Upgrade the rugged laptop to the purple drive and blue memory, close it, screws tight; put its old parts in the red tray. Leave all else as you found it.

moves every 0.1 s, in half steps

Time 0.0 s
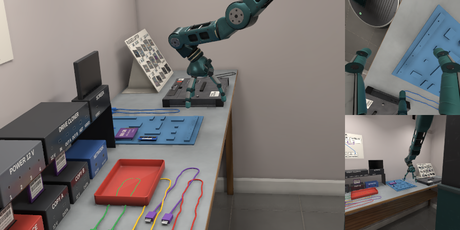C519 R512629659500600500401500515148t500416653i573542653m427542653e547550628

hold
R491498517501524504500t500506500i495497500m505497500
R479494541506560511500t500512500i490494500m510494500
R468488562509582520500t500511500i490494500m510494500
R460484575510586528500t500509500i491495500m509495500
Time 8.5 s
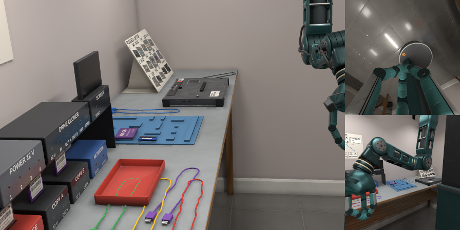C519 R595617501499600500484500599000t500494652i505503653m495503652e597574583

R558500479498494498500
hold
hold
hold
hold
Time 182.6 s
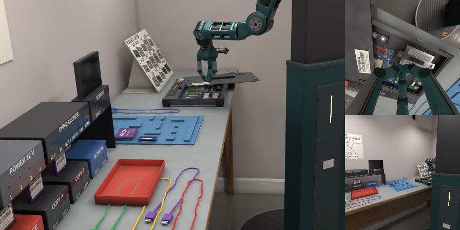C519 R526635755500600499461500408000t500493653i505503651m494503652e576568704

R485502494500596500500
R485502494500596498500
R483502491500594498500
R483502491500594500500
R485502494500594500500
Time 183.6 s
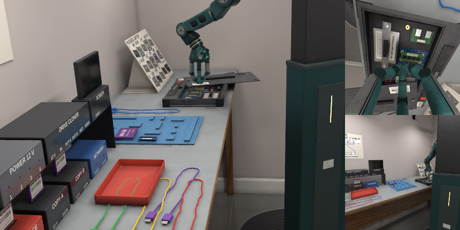C519 R516635752496600504419495559000t500493653i505503651m494503652e548541727

R501504480494592497500e520510513
R508506475493594495500e539540498
R508508475492594497500
R503506478496592499500
R501504480500594500500
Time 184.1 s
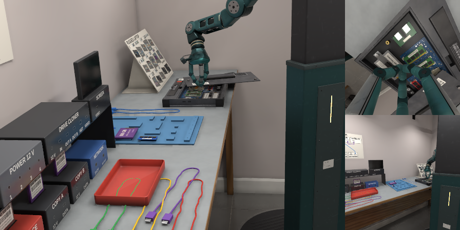C519 R517637746501600500495500600000t500493653i505503651m494503652e559552724

R501502478500594500500
R504502476500594502500
R506502475502596502500
R508502475500596500500
R510500473500594500500
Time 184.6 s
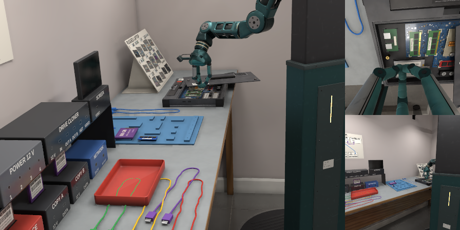C519 R517637740501600500569500572000t500493653i505503651m494503652e578567709

R512500472502594500500
R517502468502594500500
R519502469500594500500
R523504467500592500500
R528506466502586500500
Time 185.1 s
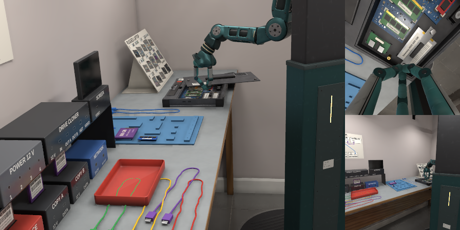C519 R523637730501600499599499484000t500493653i505503651m494503652e593573693

R520504475502562502500
R508502489500528502500
hold
hold
R500504500
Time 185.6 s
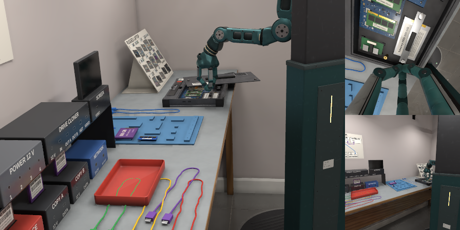C519 R525638728500600500593500464000t500493653i505503651m494503652e598574690

R500518500
R502532500500500498500
R502532500
R500526500
R500520500
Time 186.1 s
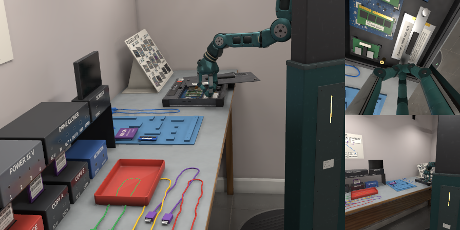C519 R525645728501600500593499464000t500493653i505503651m494503652e597574690

R500516500
R500516500m520488486
R500520500500494500500m521488485
R500520500500468500500
R500520500498438498500
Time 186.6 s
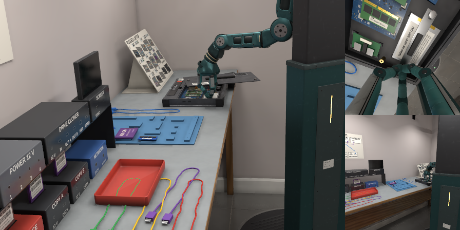C519 R525646728500600501598500480000t500493653i505503651m494504652e596573691

R500520502498418498500
R500520502498404498500
R500518502498396500500
R500516502498394500500
R500514502498392500500
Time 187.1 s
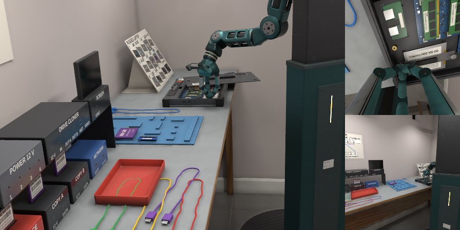C519 R525646728500600501575499566000t500493653i505503651m494504652e588572698

R495502503500540500500
hold
hold
R495504503500508502500
R495504503
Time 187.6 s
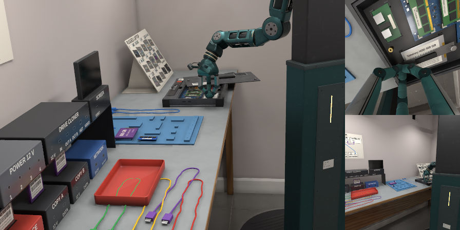C519 R525646728501600500590499543000t500493653i505503651m494504653e591572697

hold
R495502503500500502500
R495506503
R495512503
R495514503500476502500
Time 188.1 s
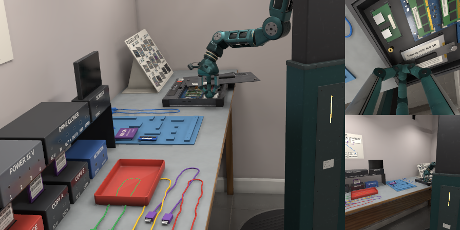C519 R525646728500600500590500545000t500493653i505503651m494504653e591572697

R495514503500434500500
R495514503500404500500
R495514503500394500500
R495514503500392500500
R495514503500392500500
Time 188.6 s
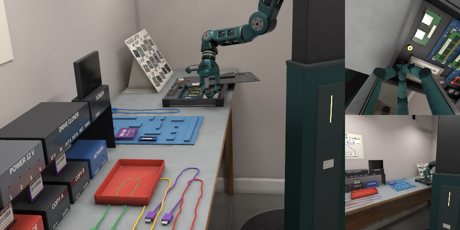C519 R525646728500600500520500598000t500493653i505503651m494504652e579568706

R495514503500392500500
R493514503500392500500
R493514503500394500500
R493514503500394500500
R493514503500392498500
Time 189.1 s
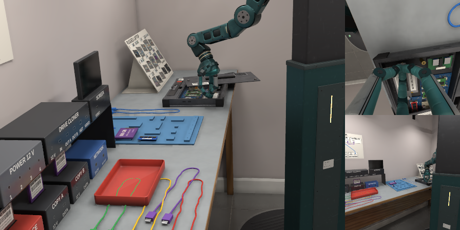C519 R525646728499600500428500570000t500493653i505503651m494504652e565561711

R493514503500392498500
R493514503500394500500
R493514503500392500500
R494514501502392500500
R496514501502392500500
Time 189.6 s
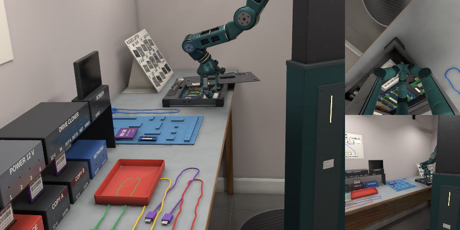C519 R525646728500600500403500477000t500493653i505503651m494503652e563562704

R496514501500392500500
R496514501500392500500
R496514501502392502500
R496514501502394502500
R496514501502394500500
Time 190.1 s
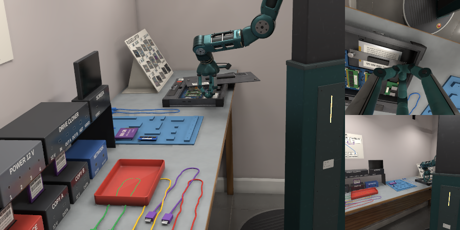C519 R525646728500600499467500405000t500493653i505503651m494503652e577570695

R498514502500392500500
R498514502500392502500
R498514502500392502500
R498514502502400502500
R500514502500410502500
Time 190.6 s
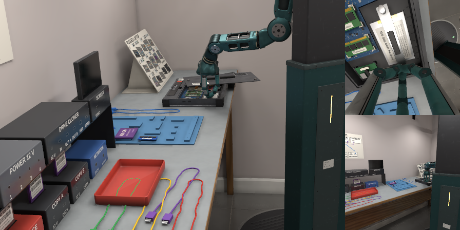C519 R525646728501600500553499415000t500493653i505503651m494503652e593573691

R497514504500420502500
R497514504502448502500
R497514504502480502500
hold
hold
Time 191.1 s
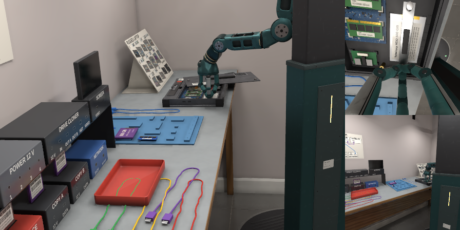C519 R525646728500600500582500442000t500493653i505503651m494503652e597574690

R497504506
R497496504498506500500
R497496504498534500500
R500498502500564500500
R500498500502582500500
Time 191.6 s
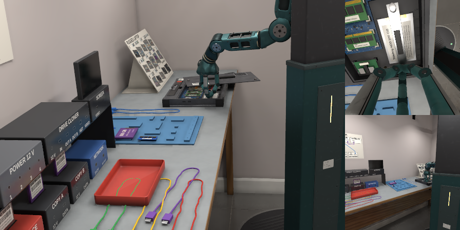C519 R525645729500600499558499419000t500493653i505503651m494503652e595574690

R500498500502596500500
R498500502500604500500
R496500501500606500500
R498500500500606498500
R500500500498606498500
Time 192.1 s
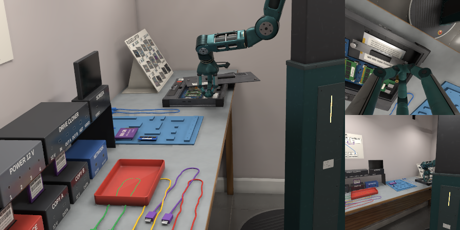C519 R524645729499600500465500406000t500493653i505503651m494503652e582571693

R500500498498606498500
R500500498498608498500
R500500500498606500500
R500500500498606500500
R500500500498606500500
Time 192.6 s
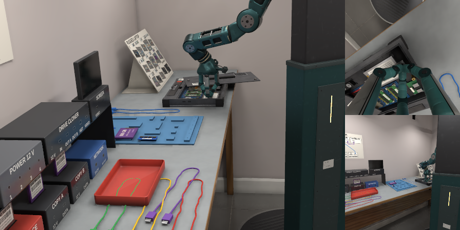C519 R524645729499600501402499480000t500493653i505503651m494503652e566564701

R500500500498606500500
R500500500498606500500
R500500500498606500500
R500500500498606500500
R500500502500606500500
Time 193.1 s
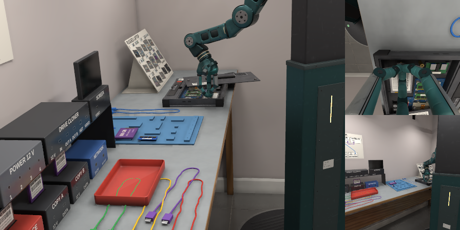C519 R524645729500600500424500565000t500493653i505503651m494503652e563561710

R502500502500606500500
R502500500500606502500
R502500500500604502500
R502500500500604502500
R500500500500606502500
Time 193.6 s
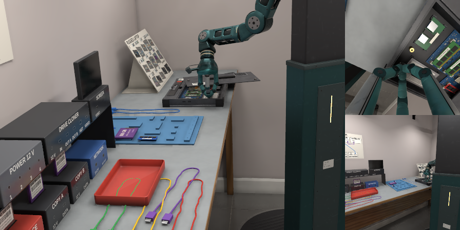C519 R524645729500600500524500597000t500493653i505503651m494503652e576567708

R500502500500606500500
R502502500500606500500
R502500498500606502500
R502500498502606502500
R502500500502604500500
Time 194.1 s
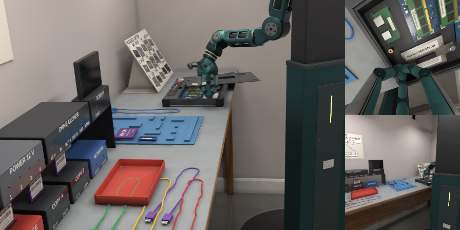C519 R525645729500600499595500531000t500493653i505503651m494503652e591572696

R500502500502600500500
R500502500502592500500
R500500500502580500500
R500500500502552500500
R498500500502522500500
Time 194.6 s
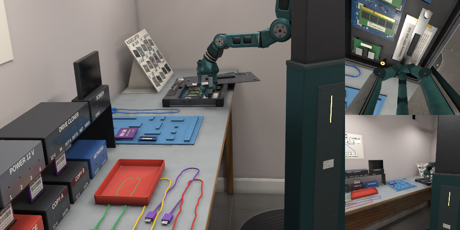C519 R524645729500600500593500464000t500493653i505503651m494503652e597574690

R500500498500504500500
hold
hold
R500512500
R500522500500494500500
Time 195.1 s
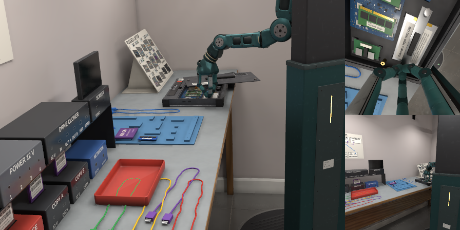C519 R524646728500600500593500464000t500493653i505503651m494503652e597573690

R502520500500468498500
R502520502500440498500
R502520502500422498500
R502520502500410498500
R497502506500528500500
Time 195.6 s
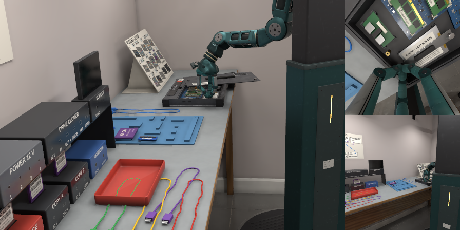C519 R524646728500600500598500519000t500493653i505503651m494503651e593573694

R497502506
R496504501499544504500
hold
hold
R502504498
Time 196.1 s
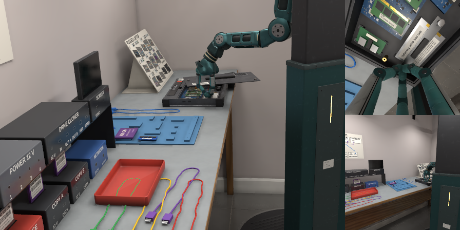C519 R524645729500600500599500488000t500493653i505503651m494503652e595573692

R505506497
R507512497
R506520499500492498500
R506520499500460498500
R506520499501426496500
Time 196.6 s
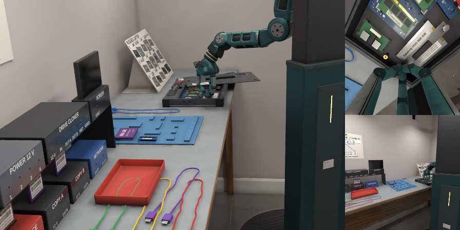C519 R524646728499600501600501501000t500493653i505503651m495503651e595573692

R506520501501406496500
R506518501498400498500
R506518503498398498500
R505516505500396498500
R503516505500396498500
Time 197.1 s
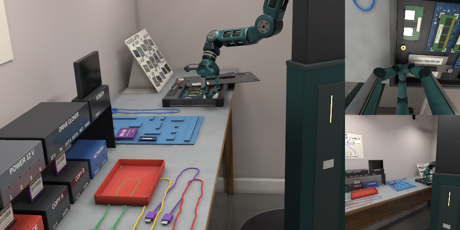C519 R525646727500600501552499586000t500493653i505503651m495503651e584571702

R503516507498396498500
R501516508498396498500
R499514508500398498500
R499514508500398500500
R497514508500396500500
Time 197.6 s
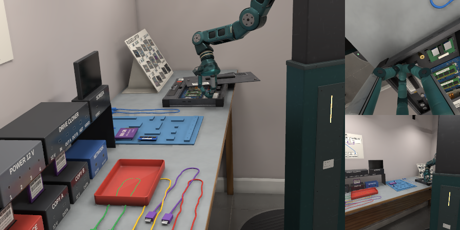C519 R525646727499600500459500591000t500493653i505503651m495503651e570564710

R495514507500396498500
R495514507500398498500
R493514507500398500500
R491514505500396500500
R491514503502396500500
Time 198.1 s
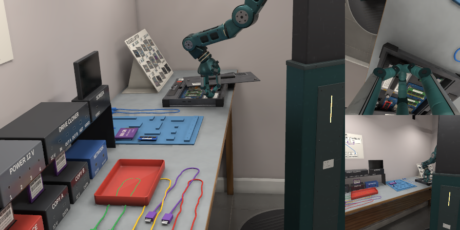C519 R526646728500600500402500518000t500493653i505503651m495503651e562561707

R491514503500398500500
R492514501500396500500
R496502501500508500500
hold
hold
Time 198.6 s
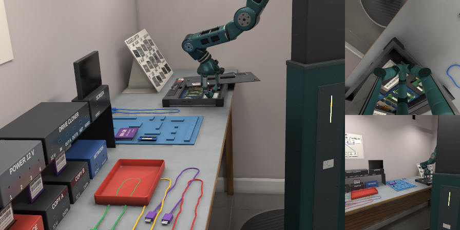C519 R525646729500600500400500493000t500493653i505503651m494503652e563562704

hold
hold
hold
R498504498
R498508498
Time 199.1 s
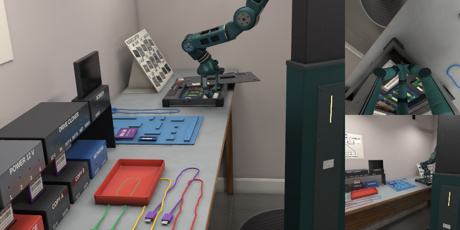C519 R525646728501600500400501493000t500493653i505503651m494503652e563562704

R500512498500494502500
R500512498500462502500
R500512498500426500500
R500512498500410500500
R500512498500406500500
